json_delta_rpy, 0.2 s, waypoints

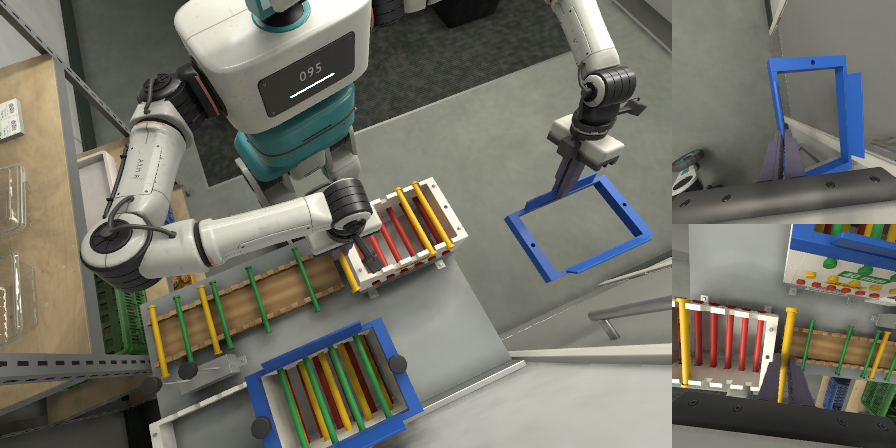R 399 -118 210, -7 -5 -100, -19 -98 6, 12. L 567 398 178, 33 -7 -94, 92 -19 34, 5. Base. Camera 589 -220 912, -33 18 -93, 56 82 -4

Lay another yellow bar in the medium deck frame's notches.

{"right": {"position": {"x": 8.0, "y": 51.9, "z": 8.3}, "rotation": {"roll": -1.1, "pitch": -0.7, "yaw": 0.1}, "grip": 0.00}, "left": {"position": {"x": 0.1, "y": 0.4, "z": 1.6}, "rotation": {"roll": -0.1, "pitch": -0.1, "yaw": -0.5}, "grip": 0.00}, "base": {"forward": 0.2, "left": -0.1, "turn_left": 0.0}}
